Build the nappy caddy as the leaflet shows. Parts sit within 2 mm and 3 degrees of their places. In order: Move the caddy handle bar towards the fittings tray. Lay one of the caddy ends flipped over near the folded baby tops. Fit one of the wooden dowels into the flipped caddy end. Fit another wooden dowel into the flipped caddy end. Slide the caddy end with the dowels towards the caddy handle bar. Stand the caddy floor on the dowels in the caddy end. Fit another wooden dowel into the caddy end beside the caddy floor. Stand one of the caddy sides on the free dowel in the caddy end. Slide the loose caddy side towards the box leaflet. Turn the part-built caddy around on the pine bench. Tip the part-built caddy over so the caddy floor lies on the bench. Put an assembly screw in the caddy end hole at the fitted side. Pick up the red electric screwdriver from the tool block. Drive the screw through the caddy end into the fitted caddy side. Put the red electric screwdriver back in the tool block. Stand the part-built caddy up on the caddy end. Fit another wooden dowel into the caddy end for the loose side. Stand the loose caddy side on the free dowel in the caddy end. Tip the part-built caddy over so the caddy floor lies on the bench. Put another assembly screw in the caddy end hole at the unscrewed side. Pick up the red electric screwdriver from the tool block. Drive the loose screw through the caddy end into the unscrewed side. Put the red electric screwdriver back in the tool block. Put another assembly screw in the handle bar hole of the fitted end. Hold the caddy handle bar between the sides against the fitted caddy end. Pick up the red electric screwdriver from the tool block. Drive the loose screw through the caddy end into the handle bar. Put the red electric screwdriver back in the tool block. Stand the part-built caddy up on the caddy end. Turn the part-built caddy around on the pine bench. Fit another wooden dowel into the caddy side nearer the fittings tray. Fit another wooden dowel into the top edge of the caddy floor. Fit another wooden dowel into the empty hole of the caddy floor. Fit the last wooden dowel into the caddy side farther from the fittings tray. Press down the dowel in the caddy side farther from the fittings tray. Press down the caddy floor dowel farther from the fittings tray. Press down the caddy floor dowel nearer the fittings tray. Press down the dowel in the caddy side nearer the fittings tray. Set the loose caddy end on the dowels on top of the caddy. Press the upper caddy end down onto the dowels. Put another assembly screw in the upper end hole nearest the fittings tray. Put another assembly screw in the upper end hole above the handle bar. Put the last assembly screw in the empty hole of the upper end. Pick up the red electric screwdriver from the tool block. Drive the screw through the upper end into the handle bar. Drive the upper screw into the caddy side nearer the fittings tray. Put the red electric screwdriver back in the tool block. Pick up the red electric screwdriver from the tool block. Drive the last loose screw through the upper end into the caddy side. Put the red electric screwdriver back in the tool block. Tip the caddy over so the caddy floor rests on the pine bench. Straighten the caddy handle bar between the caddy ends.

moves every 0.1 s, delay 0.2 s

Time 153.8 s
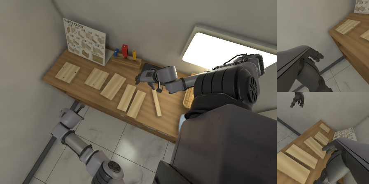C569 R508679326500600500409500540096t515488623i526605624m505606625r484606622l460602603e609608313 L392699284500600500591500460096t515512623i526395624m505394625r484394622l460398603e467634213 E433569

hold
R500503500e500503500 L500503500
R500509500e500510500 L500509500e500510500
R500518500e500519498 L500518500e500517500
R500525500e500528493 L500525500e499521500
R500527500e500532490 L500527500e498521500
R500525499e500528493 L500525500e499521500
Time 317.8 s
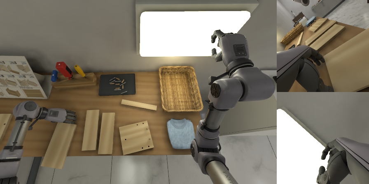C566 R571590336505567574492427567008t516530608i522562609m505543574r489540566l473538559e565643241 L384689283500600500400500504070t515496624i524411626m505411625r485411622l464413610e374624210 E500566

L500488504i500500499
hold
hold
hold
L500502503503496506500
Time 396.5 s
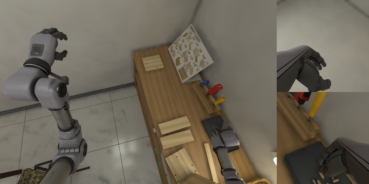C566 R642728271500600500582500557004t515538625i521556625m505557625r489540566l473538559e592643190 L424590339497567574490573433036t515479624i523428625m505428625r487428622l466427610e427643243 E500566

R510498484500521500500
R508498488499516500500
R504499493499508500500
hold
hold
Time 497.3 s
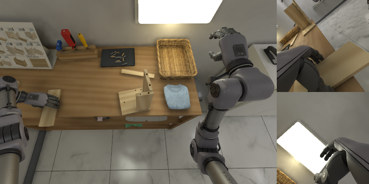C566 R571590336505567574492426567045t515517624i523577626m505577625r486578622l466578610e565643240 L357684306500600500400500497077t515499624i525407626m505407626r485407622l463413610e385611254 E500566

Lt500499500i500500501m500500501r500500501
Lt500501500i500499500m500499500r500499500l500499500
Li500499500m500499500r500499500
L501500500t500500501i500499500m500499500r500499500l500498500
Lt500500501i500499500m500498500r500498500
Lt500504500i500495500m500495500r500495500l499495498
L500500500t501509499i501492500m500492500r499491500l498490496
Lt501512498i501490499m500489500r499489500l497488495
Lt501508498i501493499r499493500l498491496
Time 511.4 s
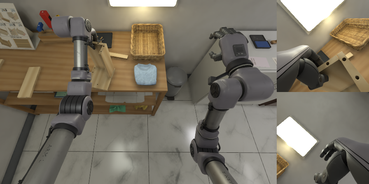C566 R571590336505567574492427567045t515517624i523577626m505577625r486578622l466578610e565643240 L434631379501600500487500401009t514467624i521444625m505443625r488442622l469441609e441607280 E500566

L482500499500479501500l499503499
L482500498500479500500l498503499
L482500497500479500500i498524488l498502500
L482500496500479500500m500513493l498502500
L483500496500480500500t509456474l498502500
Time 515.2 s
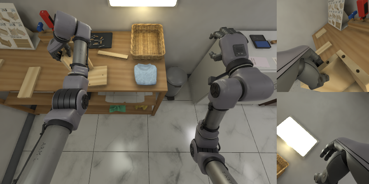C566 R571590336505567574492427567045t515517624i523577626m505577625r486578622l466578610e565643240 L399630362500600500600500499009t516467624i521443625m505444625r489445621l470443609e438600283 E500566

Lt502478492i499513495m500505498r500502499
Lt500501500i500501500m500501500r500499500l500499500
Li500499500m500499500
Lr500499500l500498500
L500500501t500499499i500499499m500499499r500499500l500498500
Lt500500499i500499500m500498500r500498500l500498500
Lt500504500i501494500m500494500r499494500l499494500
Lt500507500i501490500m500491500r499489500l498491500
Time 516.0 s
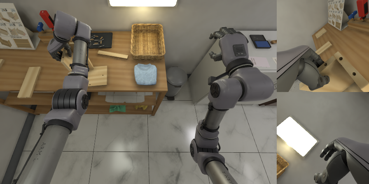C566 R571590336505567574492427567045t515517624i523577626m505577625r486578622l466578610e565643240 L399630362500600500600500498014t515470624i522441625m505442625r488443621l470442609e438600283 E500566

Lt500509501i501489500m500489501r499489500l498490501
Li501492500m500491501r499489500l498490501
Ll499494500
Lt500501500
hold
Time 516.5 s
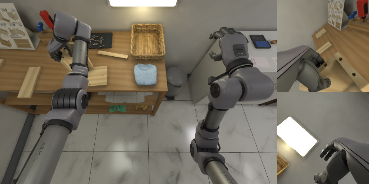C566 R571590336505567574492427567045t515517624i523577626m505577625r486578622l466578610e565643240 L399630362500600500600500498035t515479624i523429625m505429626r487429621l467429610e438600283 E500566

Ll500499500
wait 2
L500492501500501500500
L500483502
L500476503501501500500
L500476502
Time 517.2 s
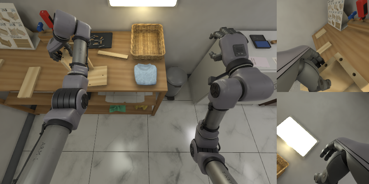C566 R571590336505567574492427567045t515517624i523577626m505577625r486578622l466578610e565643240 L399627362500600500600500498036t515479624i523428625m505428626r487427621l466427609e438599284 E500566

L500478501
L499483500
hold
L500497500
hold
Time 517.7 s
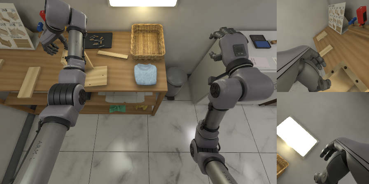C566 R571590336505567574492426567045t515517624i523577626m505577625r486578622l466578610e565643240 L399618363500600501600500497036t515479624i523428625m505428626r487427621l466427609e438594285 E500566

hold
hold
L504494500495505504500
L507487499489511508500
L511482499484516512500
L512483498482518514500
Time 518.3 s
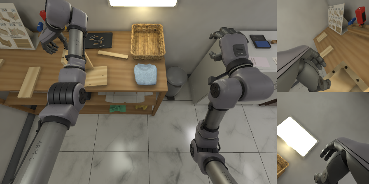C566 R571590336505567574492427567045t515517624i523577626m505577625r486578622l466578610e565643240 L400615362494600494599505490036t515479624i523428625m505428626r487427621l466427609e440592286 E500566

L514485498480519515500
L514487497480518515500
L514489497480519515500
L514492497480519515500
L513495496480519515500
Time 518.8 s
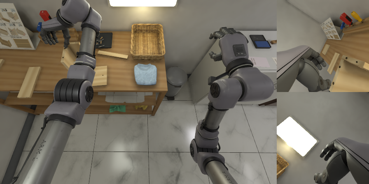C566 R571590336505567574492426567045t515517624i523577626m505577625r486578622l466578610e564643240 L406607360463587468586520454036t515479624i523428625m505428626r487427621l466427609e447590286 E500566

L513498496481519514500
L513500495480519515500
L513502495480519515500
L513504495480519515500
L513506495481519515500
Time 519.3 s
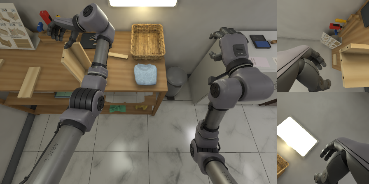C566 R571590336505567574492427567045t515517624i523577626m505577625r486578622l466578610e564643240 L411605358430560461559518421036t515479624i523428625m505428626r487427621l466427609e454602281 E500566

L512509494482517514500
L510509494483515512500
L507508496487512510500
L505507497491509507500
L503505499495505504500
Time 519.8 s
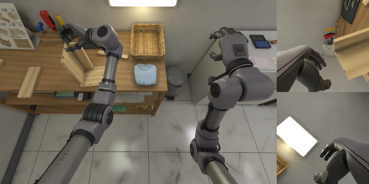C566 R571590336505567574492427567045t515517624i523577626m505577625r486578622l466578610e565643240 L416607355409530471531503405036t515479624i523428625m505428626r487427621l466427609e459616272 E500566

hold
hold
hold
B500501499
B503509491
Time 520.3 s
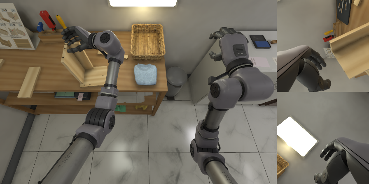C566 R571590336505567574492426567045t515517624i523577626m505577625r486578622l466578610e565643240 L417608355407526474527500404036t515479624i523428625m505428626r487427621l466427609e460618270 E500566

B508523475
B513538459
L497498501 B517548449
B518550447
B515543453
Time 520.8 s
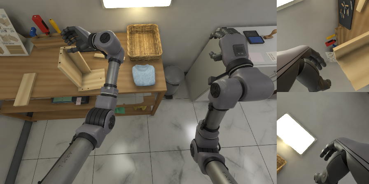C566 R571590336505567574492426567045t515517624i523577626m505577625r486578622l466578610e565643240 L417608355407526474527500404036t515479624i523428625m505428626r487427621l466427609e460618270 E500566

B511531466
B505515483
hold
hold
hold
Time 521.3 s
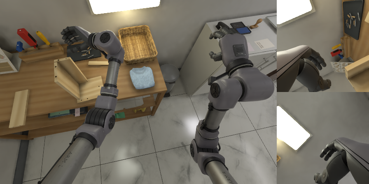C566 R571590336505567574492426567045t515517624i523577626m505577625r486578622l466578610e565643240 L417608355407526474527500404036t515479624i523428625m505428626r487427621l466427609e460618270 E500566

hold
hold
hold
hold
L505514503499501502500
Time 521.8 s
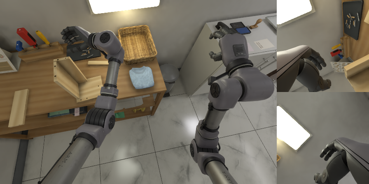C566 R571590336505567574492427567045t515517624i523577626m505577625r486578622l466578610e565643240 L417608355407526474527500404036t515479624i523428625m505428626r487427621l466427609e460618270 E500566

L508528505499502503500
L507540503
L501541500500500500500
L495534497500499498500
L492523496501499497500
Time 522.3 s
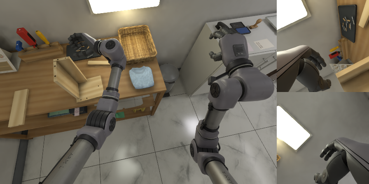C566 R571590336505567574492427567045t515517624i523577626m505577625r486578622l466578610e564643240 L419622356406523475526500403036t515479624i523428625m505428626r487427621l466427609e460621268 E500566

L494512497501499498500
hold
hold
hold
hold
hold
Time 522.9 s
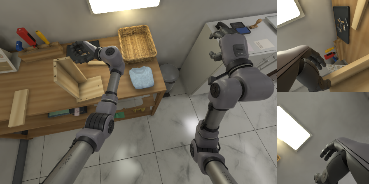C566 R571590336505567574492427567045t515517624i523577626m505577625r486578622l466578610e565643240 L417628355407526474527500404036t515479624i523428625m505428626r487427621l466427609e458623266 E500566

L501500500
hold
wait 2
L490503496
L480505493500499500500
L473508491
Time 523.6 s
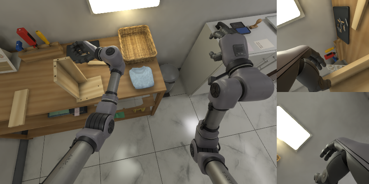C566 R571590336505567574492427567045t515517624i523577626m505577625r486578622l466578610e565643240 L417628355407526474527500404036t515479624i523428625m505428626r487427621l466427609e458624266 E500566

L473507491500499500500
L477507492500499500500
L482504494
L490503497
hold
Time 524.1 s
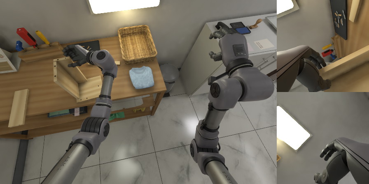C566 R571590336505567574492427567045t515517624i523577626m505577625r486578622l466578610e565643240 L405631351407526472529500404036t515479624i523428625m505428626r487427621l466427609e451629263 E500566

hold
hold
Lt500497500i500504500m500504500r500503500l501503500
Lt500495500i500505500m500506500r500504500l501505500
Li500505500r500504500l501505500
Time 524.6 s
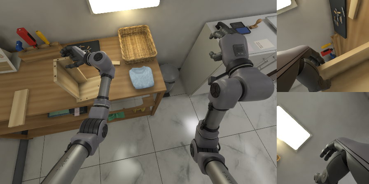C566 R571590336505567574492427567045t515517624i523577626m505577625r486578622l466578610e565643240 L403632351407526472529500404035t515479624i523429625m505429626r487427621l467427609e451629262 E500566

Lt500496500i500505500m500506500r500504500l501505500
Lt500496500i500505500m500506500r500504500l501505500
Li500505500m500506500r500504500l501505500
Lt500496500i499505500m500506499r500504500l501505500
Lt500496500i499505500m500501499r500504500l501505500
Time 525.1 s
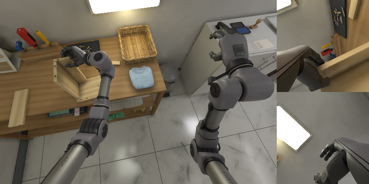C566 R571590336505567574492427567045t515517624i523577626m505577625r486578622l466578610e565643240 L403632351407526472529500404020t515472624i522437625m505438626r488434621l468435609e451629262 E500566

Lt500496500i499506500r500504500l501505500
Lt500496500i500501499r500504500l501505500
Lt500496500i500500499r500504500l501505500
Lt500495500r500504500l501505500
Lt500492497i499508498m500503499r500501500l500502500
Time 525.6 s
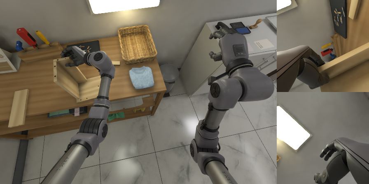C566 R571590336505567574492426567045t515517624i523577626m505577625r486578622l466578610e565643240 L403632351407526472529500404014t515467624i522439626m505438625r488439621l470443609e451629262 E500566

Lt503474489i498518494m500508497r500504499
Lt506460477i498526489m500513495r501507497
Lt507457474i498528487m500513494r501508497
Lt507457474m500513494
Ll500501500
Li498528486
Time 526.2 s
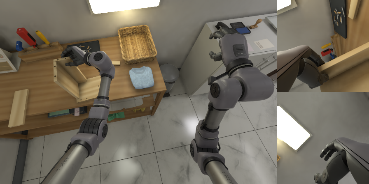C566 R571590336505567574492426567045t515517624i523577626m505577625r486578622l466578610e565643240 L403632351407526473528500404009t515464624i522441626m505440625r488440622l470445609e451629262 E500566

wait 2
L491497497502499495500
L480495493503499490500
L469493490505499486500
L464493489506499484500
L463494488506500483500
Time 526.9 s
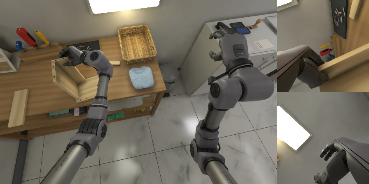C566 R571590336505567574492427567045t515517624i523577626m505577625r486578622l466578610e565643240 L398631349410535473529500404009t515463623i522440626m505440625r488440621l470446609e446630262 E500566

L463496487506500482500
L462500488506500481500
L462504488507500481500
L462508488506500481500
L464511488506500482500
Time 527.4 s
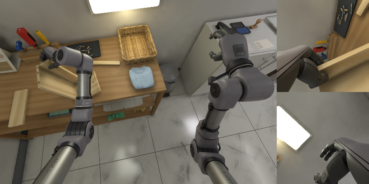C566 R571590336505567574492426567045t515517624i523577626m505577625r486578622l466578610e565643240 L379630343426563477530500404009t515464623i522441626m505440625r488440621l470446609e429632260 E500566

L466515489506500481500
L467518489506500481500
L467520488506500481500
L468523488506499481500
L471525489506499481500
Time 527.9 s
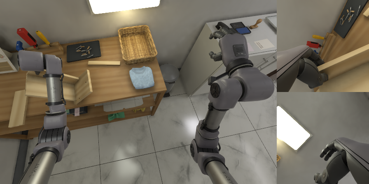C566 R571590336505567574492426567045t515517624i523577626m505577625r486578622l466578610e565643240 L361636338450585485529500404009t514464623i522441626m505440625r488440622l470446609e405630251 E500566

L471528489506500480500
L473529490506500481500
L474529490506499482500
L474530492507499481500
L476532492507499481500
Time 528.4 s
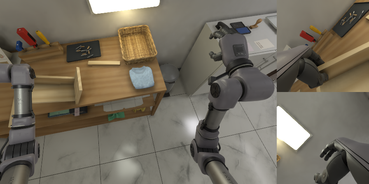C566 R571590336505567574492427567045t515517624i523577626m505577625r486578622l466578610e565643240 L347649334480598494529499404009t515464623i522441626m505440625r488440622l470446609e384624238 E500566

L478534493507499482500
L481533494506499483500
L484531495506500484500t508459475i498529486r501509496
L487527496505500486500
L490522497504499489500
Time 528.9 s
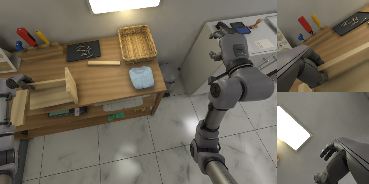C566 R571590336505567574492427567045t515517624i523577626m505577625r486578622l466578610e565643240 L337665330513599503529500404009t515464623i522441626m505440625r488440622l470446609e376618234 E500566

L494514499502499493500
L497507500501500497500
hold
hold
hold
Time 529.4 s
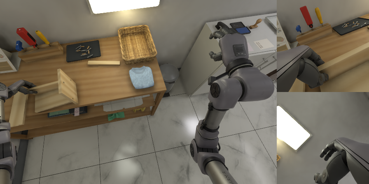C566 R571590336505567574492427567045t515517624i523577626m505577625r486578622l466578610e565643240 L335674329527596508529500404009t515464623i522441626m505440625r488440621l470446609e377616239 E500566

hold
hold
L499499501500499500500
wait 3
L499500500t504477490i499515494m500507497r500504498
Lt499500500i500501500m500501500r500501500
Lt500501500i500499500m500499500r500499500l500499500
hold
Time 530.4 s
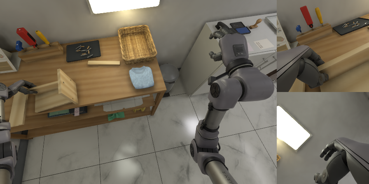C566 R571590336505567574492427567045t515517624i523577626m505577625r486578622l466578610e564643240 L334674330527596509530500404009t515465624i522441626m505440625r488440621l470446609e377616239 E500566

Lt500499499i500499499m500499499r500499500l500498500
Lt500500499i500499500m500499500r500498500l500498500
Lt500504500i500495500m500495500r500495500l499495500
Lt500508500i501492500m500492500r499492500l498489500
Lt500511500i501491499m500489500r499490500l498489500
Lt500509500i501493499r499492500l497487500
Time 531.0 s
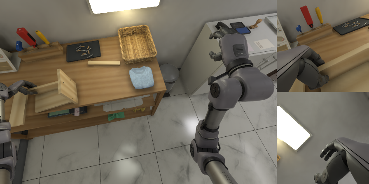C566 R571590336505567574492427567045t515517624i523577626m505577625r486578622l466578610e565643240 L334674330527596509530500405018t515469624i522436626m505436625r488436622l470442609e377616239 E500566

Lt500505501m500496500r500496500
Li500498500
Lm500501500
hold
hold
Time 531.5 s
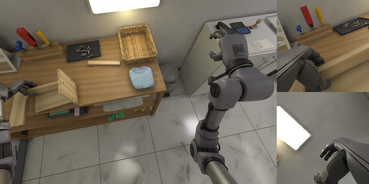C566 R571590336505567574492427567045t515517624i523577626m505577625r486578622l466578610e565643240 L334674330527596509530500405037t515479625i523428625m505427625r487427622l466427609e377616239 E500566

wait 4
L497490499
L494479498500501500500
L491471498
L491472498
L494477499
L495482499
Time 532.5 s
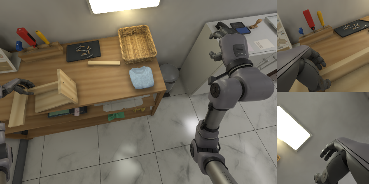C566 R571590336505567574492426567045t515517624i523577626m505577625r486578622l466578610e565643240 L332665329527596508529500404036t515479625i523428625m505428625r487427622l466427609e374612237 E500566

L497490499
hold
hold
L501501500
B500500501
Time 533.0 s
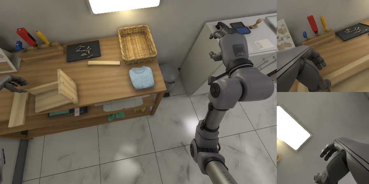C566 R571590336505567574492427567045t515517624i523577626m505577625r486578622l466578610e565643240 L330659329527596508529500404036t515479625i523428625m505428625r487427622l466427609e372610236 E500566

B504500506
B511500514
B519501526
B526502537
B534503547
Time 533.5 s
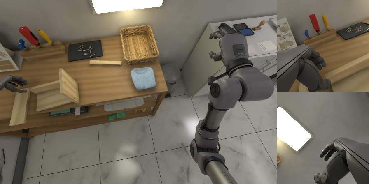C566 R571590336505567574492427567045t515517624i523577626m505577625r486578622l466578610e564643241 L330659328527596508529500404036t515479625i523428625m505428625r487427622l466427609e372611236 E500566

B540504555
B547505564
B552506572
B556507577
B558507582
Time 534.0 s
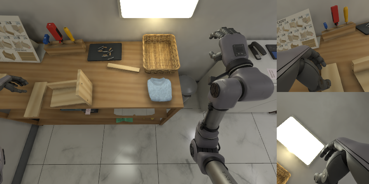C566 R571590336505567574492427567045t515517624i523577626m505577625r486578622l466578610e564643240 L330659329527596508529500404036t515479625i523428625m505428625r487427622l466427609e372611236 E500566

B559507583
B561508585
B562508585
B560508583
B557507580
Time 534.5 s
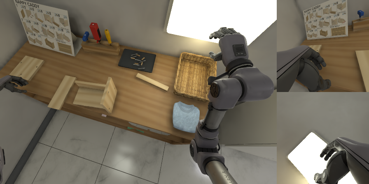C566 R571590336505567574492427567045t515517624i523577626m505577625r486578622l466578610e564643240 L330659329527596509529500404036t515479625i523428625m505428625r487427622l466427609e372611236 E500566

B553506574
B549506569
B544505561
B537504551
B530502542
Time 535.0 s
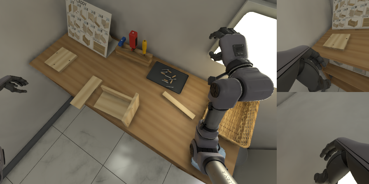C566 R571590336505567574492426567045t515517624i523577626m505577625r486578622l466578610e564643240 L330659329527596509529500404036t515479625i523428625m505428625r487427622l466427609e372611236 E500566

B523502533
B515501521
B507500510
hold
hold
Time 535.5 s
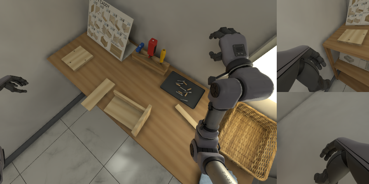C566 R571590336505567574492427567045t515517624i523577626m505577625r486578622l466578610e565643240 L330659329527596508529500404036t515479625i523428625m505428625r487427622l466427609e372611236 E500566

hold
hold
hold
hold
hold
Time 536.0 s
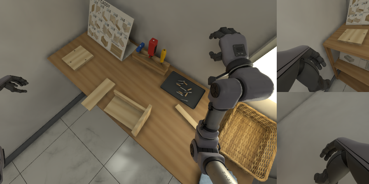C566 R571590336505567574492426567045t515517624i523577626m505577625r486578622l466578610e565643240 L330659329527596508529500404036t515479625i523428625m505428625r487427622l466427609e372611236 E500566

Rt500498501i500503501m500501501r500499500
Rt500490502i501511502m500507501r501491498l501496500
Rt500480501i502519501m500518501r502473482l504479494
Rt500476499i502520499m500525500r502465462l507464477
Rt500481497i502518497m500523499r501473451l507465456
Rr500489463l503481461
